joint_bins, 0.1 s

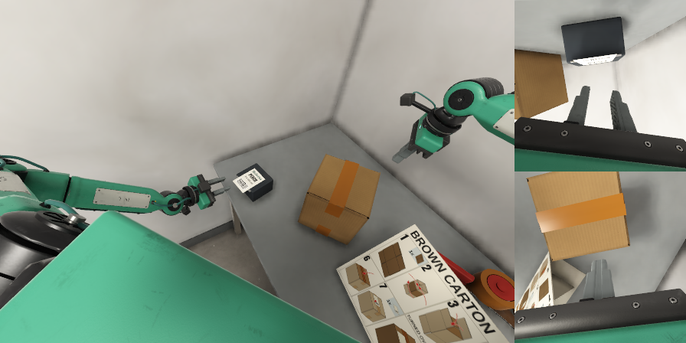R joints 90 33 -92 84 97 -77 -36, 677 -137 351, 3 22 -98, 100 -8 1, 0. L joints 19 74 -70 108 -84 -26 -54, 509 361 136, 85 -41 -32, 50 81 30, 30. Torso joints 771. Base. Head 26 50. Camera 124 35 797, 57 28 -77, 44 -90 0

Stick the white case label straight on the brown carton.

128 128 128 128 128 128 128 0 126 124 127 122 115 118 113 69 128 128 128 128 128 128
